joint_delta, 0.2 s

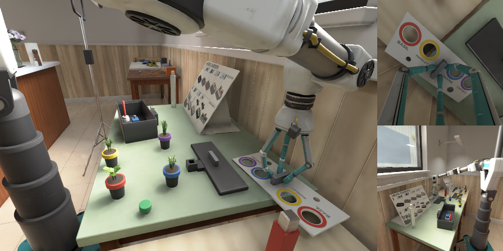R joints 69 56 -85 50 -91 72 87, 588 -515 25, 0 0 -100, 5 100 0, 25, tips 0 -19 200, 16 10 199, -16 9 200. Torso joints 428. Base. Camera 140 -704 362, 53 74 -41, 82 -58 1

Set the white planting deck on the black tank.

R500500500501500500501495t500498500i496497500m505498500 B500500500
